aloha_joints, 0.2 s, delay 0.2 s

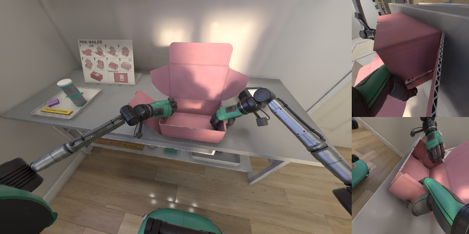R joints 52 35 -41 85 81 -79 -58, 529 -123 808, 2 0 -100, 5 100 0, 10, tips 16 39 121, 22 64 125, 4 65 124, -12 63 120, -27 67 109. L joints 32 52 -40 110 45 -24 -69, 592 149 858, 91 5 -40, -3 100 6, 27, tips 16 -25 125, 21 -68 126, 4 -67 125, -12 -68 121, -27 -70 109. Torso joints 215. Base. Head 10 38. Camera 151 15 1264, 67 14 -73, 17 -98 -3
[0.565, 0.902, -0.704, 1.927, 0.789, -0.414, -1.198, 0.28, 0.016, -0.025, 0.125, 0.021, -0.068, 0.126, 0.004, -0.067, 0.125, -0.012, -0.068, 0.121, -0.027, -0.070, 0.109, 0.906, 0.607, -0.722, 1.485, 1.420, -1.380, -1.007, 0.10, 0.016, 0.039, 0.121, 0.022, 0.064, 0.125, 0.004, 0.065, 0.124, -0.012, 0.063, 0.120, -0.027, 0.067, 0.109, 0.215, 0.000, 0.000, 0.000, 0.176, 0.662]

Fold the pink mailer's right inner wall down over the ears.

[0.808, 0.935, -0.719, 1.922, 1.150, -0.790, -1.162, 0.36, 0.015, -0.021, 0.125, 0.021, -0.073, 0.126, 0.004, -0.073, 0.125, -0.012, -0.073, 0.122, -0.027, -0.075, 0.109, 0.946, 0.599, -0.735, 1.457, 1.453, -1.407, -1.006, 0.32, 0.015, 0.024, 0.124, 0.021, 0.070, 0.125, 0.004, 0.070, 0.125, -0.013, 0.070, 0.121, -0.028, 0.072, 0.109, 0.215, 0.000, 0.000, 0.000, 0.177, 0.663]
